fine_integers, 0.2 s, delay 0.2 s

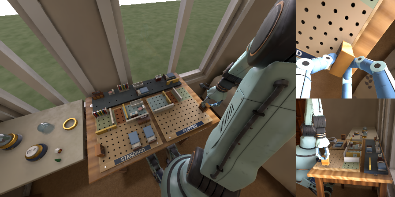R 198 -320 74, 1 1 -100, -8 -100 -1, 16, tips 0 -26 147, 9 7 143, -7 8 143. Base. Camera 48 177 602, 54 -27 -80, -44 -90 0
19820,-32019,7350,-31262,1304,-215,1623,0,-2648,14705,914,726,14272,-688,752,14298,0,0,0

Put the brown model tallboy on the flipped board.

19824,-32044,6358,-31276,1327,-248,104,0,-63,13416,1064,-749,13877,-776,-860,13881,2,0,0
